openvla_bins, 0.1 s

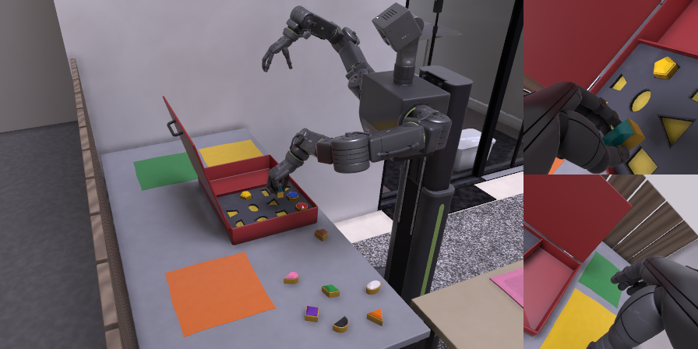R 63 -408 1709, 2 86 51, -96 15 -22, 81, tips 13 -10 103, 18 89 104, 3 89 105, -11 90 102, -24 88 86. L 57 51 1524, 3 86 51, 98 -12 15, 15, tips 13 -23 104, 20 -51 105, 5 -51 105, -8 -34 48, -18 -34 43. Base. Camera 951, -2 -86 -51

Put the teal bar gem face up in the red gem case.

128 128 128 128 128 128 255 128 128 128 128 128 128 128 128 128 128 128 128 128 128 128 122 124 143 128 122 124 1 128 128 128 128 128 128 128 128 128 128 128 128 128 128 128 128 128 128
